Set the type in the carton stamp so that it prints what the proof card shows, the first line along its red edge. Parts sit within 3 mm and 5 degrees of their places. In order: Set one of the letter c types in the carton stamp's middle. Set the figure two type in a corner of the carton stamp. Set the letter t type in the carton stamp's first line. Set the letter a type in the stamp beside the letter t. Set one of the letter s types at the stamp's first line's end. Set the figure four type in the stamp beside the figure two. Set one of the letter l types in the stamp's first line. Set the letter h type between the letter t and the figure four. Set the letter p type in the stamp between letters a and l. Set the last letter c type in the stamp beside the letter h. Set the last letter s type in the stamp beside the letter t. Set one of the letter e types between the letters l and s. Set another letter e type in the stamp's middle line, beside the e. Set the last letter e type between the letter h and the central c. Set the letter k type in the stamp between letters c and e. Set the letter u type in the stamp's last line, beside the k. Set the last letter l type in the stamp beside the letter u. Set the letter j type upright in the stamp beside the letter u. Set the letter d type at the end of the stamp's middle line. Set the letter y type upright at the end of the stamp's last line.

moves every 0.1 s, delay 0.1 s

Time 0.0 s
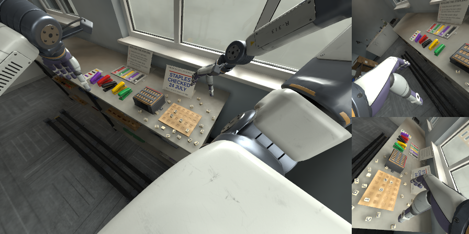C552 R531592367500600500430500571096t515488623i521606624m504606625r487607622l472604602e586489304 L410566345500600500570500429096t515512623i521394624m504394625r487393622l472396602e395545256 E455552

hold
R500497500 L500497500
R500490500e500491499 L500490500e500490500
R500482500e500482500 L500482500e500482500
R500477500e500477501 L500477500e500477500
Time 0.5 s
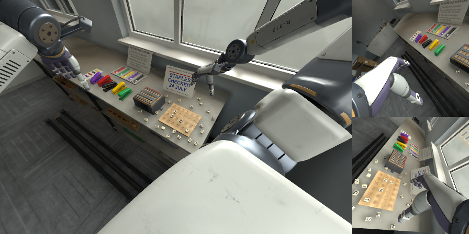C552 R531592367500600500430500571096t515488623i521606624m504606625r487607622l472604602e586490303 L410565345500600500570500429096t515512623i521394624m504394625r487393622l472396602e395546256 E455552

R500480499e500478502 L500480499e500480500
R500486500e499484502 L500486500e500485500
hold
hold
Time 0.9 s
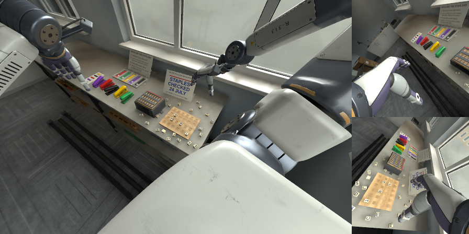C552 R531592368500600500430500571096t515488623i521606624m504606625r487607622l472604602e586489304 L410566346500600500570500429096t515512623i521394624m504394625r487393622l472396602e395546256 E455552

hold
hold
hold
B500500499
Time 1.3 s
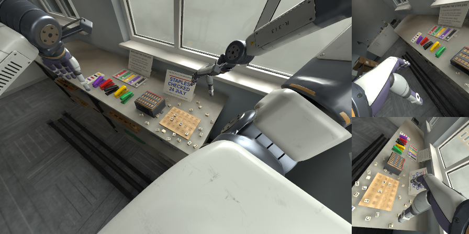C552 R531592368500600500430500571096t515488623i521606624m504606625r487607622l472604602e586489304 L410566345500600500570500429096t515512623i521394624m504394625r487393622l472396602e395545256 E455552

B501500495
B503501488
B504501479
B506501471
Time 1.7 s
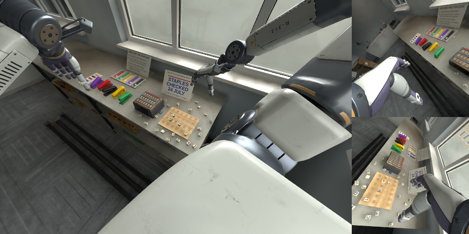C552 R531592368500600500430500571096t515488623i521606624m504606625r487607622l472604602e586489305 L410566346500600500570500429096t515512623i521394624m504394625r487393622l472396602e395545255 E455552

B507502464
B509503457
B511503451
L500500500 B512504445
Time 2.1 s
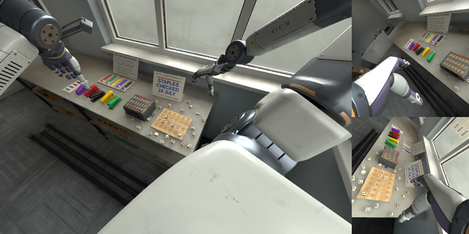C552 R531592368500600500430500571096t515488623i521606624m504606625r487607622l472604602e585489305 L410566346500600500570500429096t515512623i521394624m504394625r487393622l472396602e395545254 E455552

B513505439
B515506433
B516508428
B516510424
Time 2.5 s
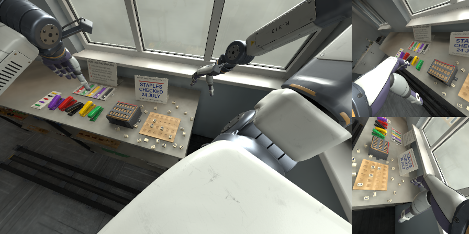C552 R531592368500600500430500571096t515488623i521606624m504606625r487607622l472604602e585489306 L410566346500600500570500429096t515512623i521394624m504394625r487393622l472396602e395545253 E455552

B517511421
B518512417
B518513415
B517515414
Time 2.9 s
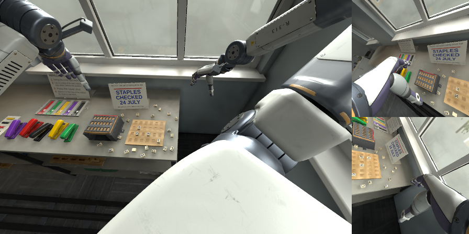C552 R531592368500600500430500571096t515488623i521606624m504606625r487607622l472604602e585489307 L410566346500600500570500429096t515512623i521394624m504394625r487393622l472396602e395545253 E455552

B516517413
B515518413
B513518414
B512518414
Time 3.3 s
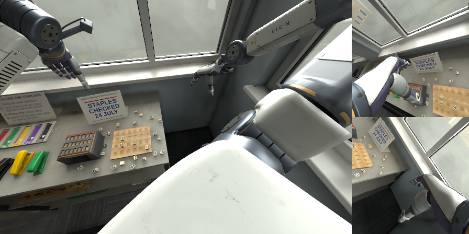C552 R531592368500600500430500571096t515488623i521606624m504606625r487607622l472604602e585489307 L410566346500600500570500429096t515512623i521394624m504394625r487393622l472396602e395545253 E455552

B511518416
B509519418
B507519422
B506517426
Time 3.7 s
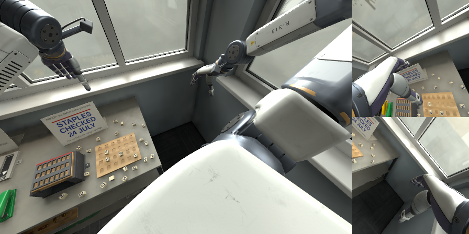C552 R531592367500600500430500571096t515488623i521606624m504606625r487607622l472604602e585489306 L410566345500600499570500429096t515512623i521394624m504394625r487393622l472396602e395545253 E455552

B505516430
B503515435
B502513441
B502511447
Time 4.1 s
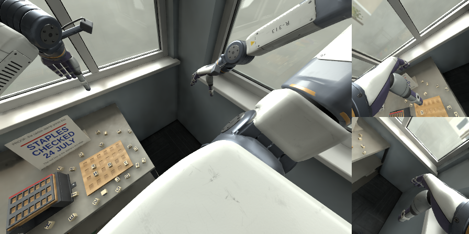C552 R531592367500600500430500571096t515488623i521606624m504606625r487607622l472604602e585489306 L410566345500600500570500429096t515512623i521394624m504394625r487393622l472396602e395545254 E455552

B501510453
B500509460
B500507468
B500505475
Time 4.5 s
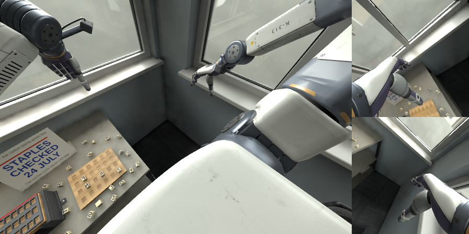C552 R531592367500600500430500571096t515488623i521606624m504606625r487607622l472604602e586489304 L410566346500600500570500429096t515512623i521394624m504394625r487393622l472396602e395545256 E455552

B500504482
B500502490
hold
hold
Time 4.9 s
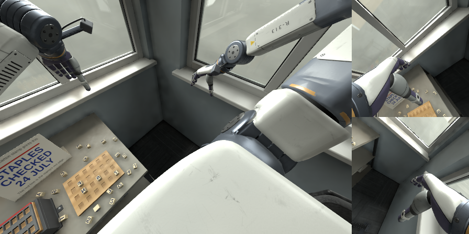C552 R531592368500600500430500571096t515488623i521606624m504606625r487607622l472604602e586489304 L410566346500600500570500429096t515512623i521394624m504394625r487393622l472396602e395545256 E455552

hold
hold
E501500
E514500
E539500
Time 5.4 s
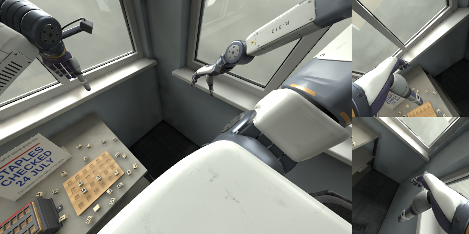C552 R531592367500600500430500571096t515488623i521606624m504606625r487607622l472604602e586489304 L411566346500600500570500429096t515512623i521394624m504394625r487393622l472396602e395545256 E456552

E572501
E605501
E631502
E646502
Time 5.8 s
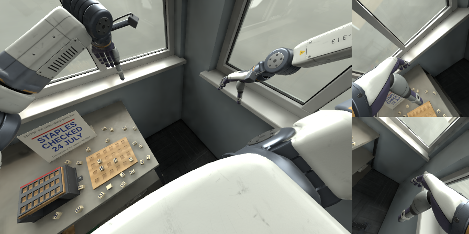C552 R570592352500600500454500589096t515488623i521606624m504606625r487607622l472604602e604489275 L449566367500600500545500411096t515512623i521394624m504394625r487393622l472396602e407545286 E473552

E649502
E640502
E619501
E588501
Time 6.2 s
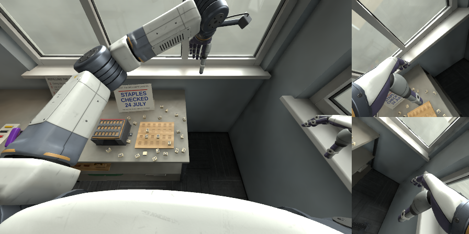C553 R622592298500600500507500600096t515488623i521606624m504606625r487607622l472604602e611488214 L526566374500600500493500400096t515512623i521394624m504394625r487393622l472396602e448545326 E504553

E553501
hold
hold
hold
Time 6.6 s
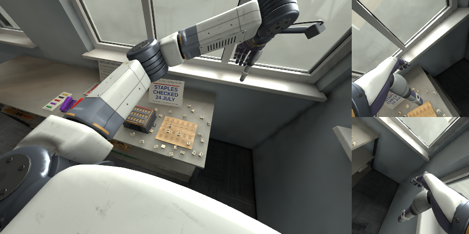C553 R636592257500600500537500593096t515488623i521606624m504606625r487607622l472604602e600488181 L567565359500600500463500407096t515512623i521394624m504394625r487393622l472396602e479545337 E522553

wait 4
Li499500500m500508500r500502501
Li497500500m500530494r500525500l501510505
Li495500500m501553474r501555484l504540505
Li495500500m502550454r502558458l507562483
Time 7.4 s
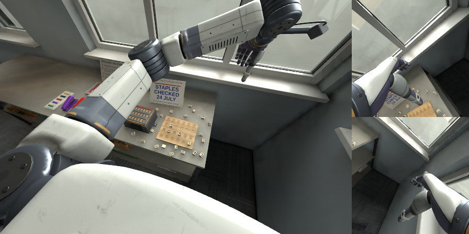C553 R636592256500600500538500593096t515488623i521606624m504606625r487607622l472604602e600488181 L568565358500600500462500407096t515512623i520394624m504407624r487401623l472398604e480545337 E522553

Lm502528458r502536447l506550456
Ll503522457
Ll500501478
Lr500500496l500500494
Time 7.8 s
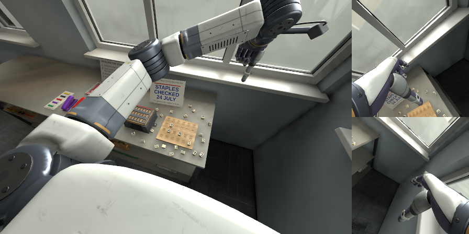C553 R636592256500600500538500593096t515488623i521606624m504606625r487607622l472604602e600488181 L568565358500600500462500407072t515512623i515395624m506456576r490460570l479462568e480545337 E522553

Ll501500498
Lt500497501i500506502l501500496
L497508497t500488502i500517502l500499497
L494518494t500489501
L489533489500499500500t500488500i500511500
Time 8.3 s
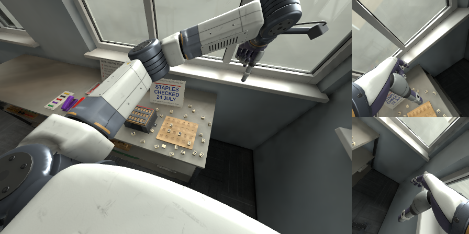C553 R636592256500600500538500593096t515488623i521606624m504606625r487607622l472604602e600488181 L568566358500600500462500407068t515511624i515398625m506456575r490460566l479461561e479546337 E522553

L485544486500498500500t500491499i500509499
L482554482500498500500t500489500i500510500
L481557481500497500500t500487500i500511500e480532503
L481560480500497500500t500488500i500512500e481532501
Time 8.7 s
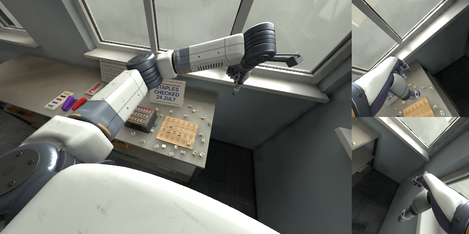C553 R636592256500600500538500593096t515488623i521606624m504606625r487607622l472604602e600488181 L562583352500600500464500407041t515493624i515418625m506456575r490460566l478461560e473557339 E522553

L481559480500497500500t500490500i500506500e481533499
L481560479499497501500t500491500i500506500e484536496
L481558480499497501500t500496499i501508498m500500499e484533495
L481559480500497500500t499500500i500503500e484532493
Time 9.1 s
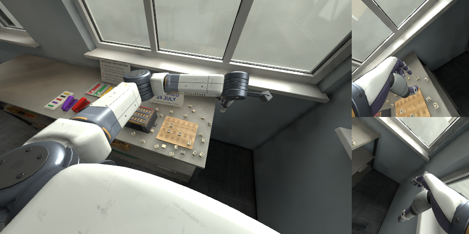C553 R636592256500600500538500593096t515488623i521606624m504606625r487607622l472604602e600488181 L554608344500600500468500405022t515480624i515429626m507456575r490460566l478461560e465571339 E522553

L480560480500497500500t500495499i500506499e485532491
L481559481500497500500t501481496i502517495m500500497r500500497l501500498e485531490
L482558481t500499500i499500500m500500501r501500500l501500500e487529489
L484553483500498500500t500504501i499492502r500500501e489526489
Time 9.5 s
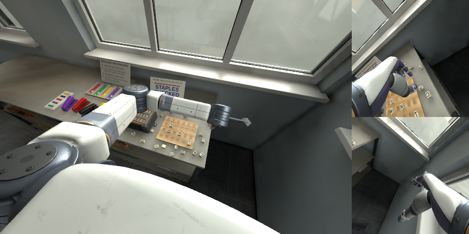C553 R636592256500600500538500593096t515488623i521606624m504606625r487607622l472604602e600488181 L546632336500600500472500404008t515471623i516440624m507456573r490460565l478461559e459584336 E522553

L487545486l500500501
L492533492500499500500
L496524496
L498514499i500499500
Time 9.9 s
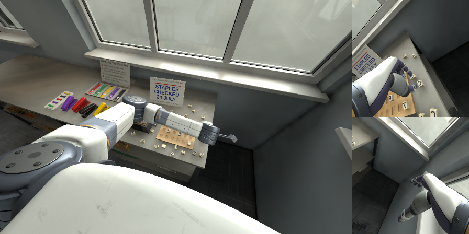C553 R636592257500600500538500593096t515488623i521606624m504606625r487607622l472604602e600488181 L541651330500600500474500403016t515475624i515432625m507456575r490460566l479461560e455593332 E522553

hold
hold
hold
hold
L501510500
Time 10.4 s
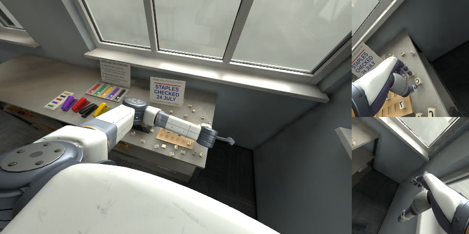C553 R636592257500600500538500593096t515488623i521606624m504606625r487607622l472604602e600488181 L540654330500600500474500403017t515475624i515431626m507456575r490460566l479461560e455595331 E522553

L501520499500499500500
L501522499e503507495
L500516499
L500509500
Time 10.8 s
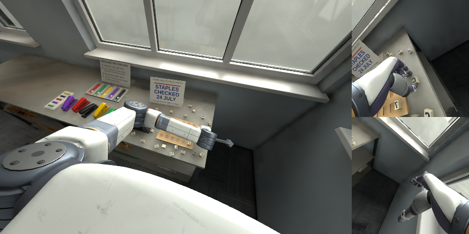C553 R636592256500600500538500593096t515488623i521606624m504606625r487607622l472604602e600488181 L541660330500600500475500403017t515475624i515431626m507456575r490460566l479461560e455597329 E522553

hold
hold
hold
Lt500496500i500505500
hold
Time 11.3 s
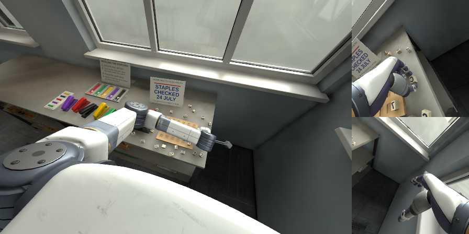C553 R636592256500600500538500593096t515488623i521606624m504606625r487607622l472604602e600488181 L541663329500600500475500403016t515475624i515431626m507456575r490460566l479461560e456598328 E522553

Lt500496500i500506500
Lt500497500i500506500
Lt500497500i501506500
Li501504498m500500499r500500499
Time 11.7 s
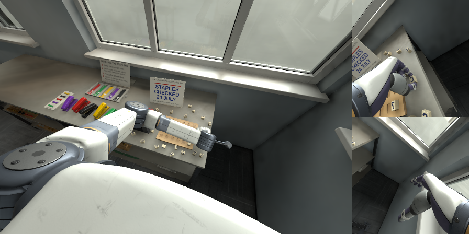C553 R636592256500600500538500593096t515488623i521606624m504606625r487607622l472604602e600488181 L541663330500600500475500403010t515472624i515437626m507456575r490460566l479461560e456598328 E522553

Lt500495499i501505498m500500497r500500497l500500497
Lt500494498l501500497
L497496501t501492498i501506499m500500497r500500497
L492488503m500500497r500500497l501499498
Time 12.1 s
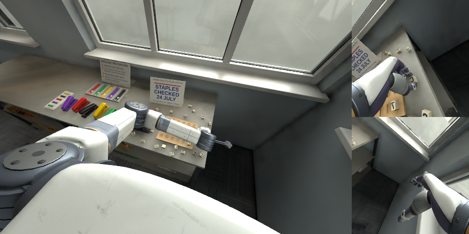C553 R636592256500600500538500593096t515488623i521606624m504606625r487607622l472604602e600488181 L541663330500600500475500403009t515471624i516438625m507456572r490460563l479461557e456598328 E522553

L479481509
L462480515500501500500i500507498m500500497r500499498l500500498e460482511
L447481520e445477510
L441483522499501500500m500500497r500499498l500499498e437475505
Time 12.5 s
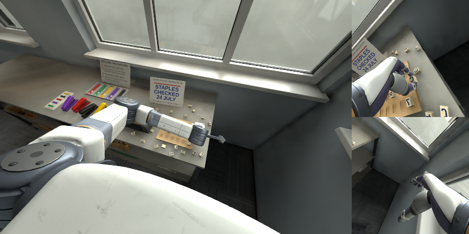C553 R636592256500600500538500593096t515488623i521606624m504606625r487607622l472604602e599488181 L529655334500600501475501403009t515471624i515438626m507456569r490459561l479460555e446594331 E522553

L439484523499501500500e434474498
L439484523500502500500e435472492
L439484523e435469487
L439485523500501501500
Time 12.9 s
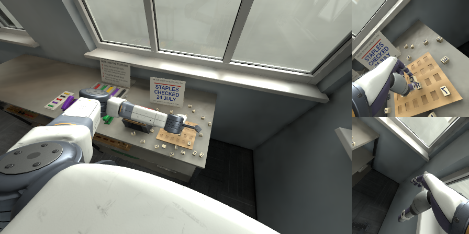C553 R636592256500600500538500593096t515488623i521606624m504606625r487607622l472604602e600489181 L508650342500600500473500404009t515471624i515438626m507456566r490459559l478459553e420583331 E522553

L438484524500501501500
L438485523500502500500
L438484524
L439484523500501500500
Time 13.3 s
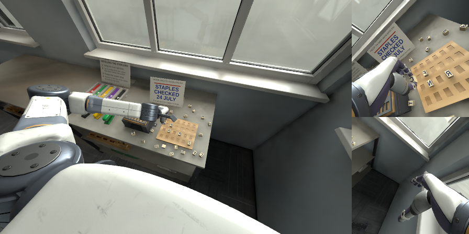C553 R636592256500600500538500593096t515488623i521606624m504606625r487607622l472604602e600489180 L479642353500600500471500404009t515471624i515438626m507456566r490459559l478459553e395571321 E522553

L439485524
L440486523500501500500
L442488522500501500500
L450492519
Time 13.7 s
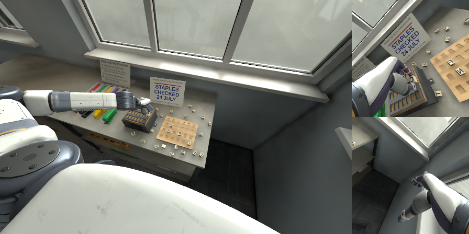C553 R636592257500600500538500593096t515488623i521606624m504606625r487607622l472604602e600489181 L454636363500600500469500405009t515471624i515438626m507456566r490459559l478459553e378559305 E522553

L462497515
L476504510
L488507505
hold
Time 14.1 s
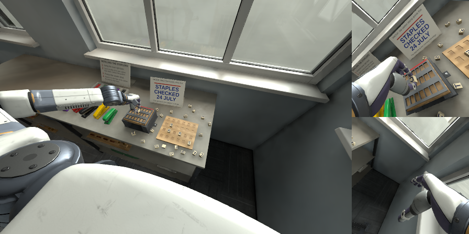C553 R636592257500600500538500593096t515488623i521606624m504606625r487607622l472604602e600488181 L440636368500600500469500405009t515471624i515438626m507456566r490459559l478459553e373554297 E522553

hold
hold
hold
L501501499500501500500
L501502498500502500500
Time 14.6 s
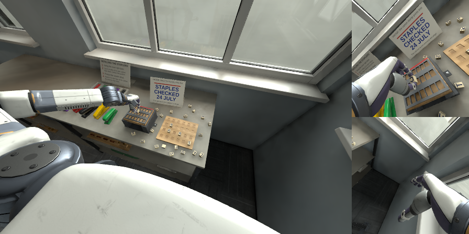C553 R636592257500600500538500593096t515488623i521606624m504606625r487607622l472604602e600488181 L440636368500600500469500405009t515471624i515438626m507456566r490459559l478459553e373554297 E522553

L501505499
L500508499
L500509500
L500507500
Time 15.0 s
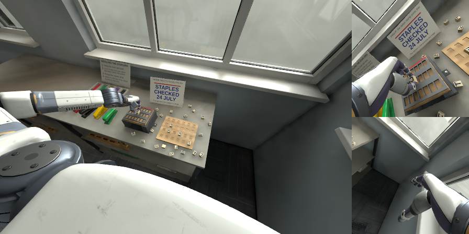C553 R636592256500600500538500593096t515488623i521606624m504606625r487607622l472604602e600488181 L440639368500600500468500405009t515471624i515438626m507456566r490459559l478459553e373555297 E522553

L500505500
L500504500
L500505500
L500505500
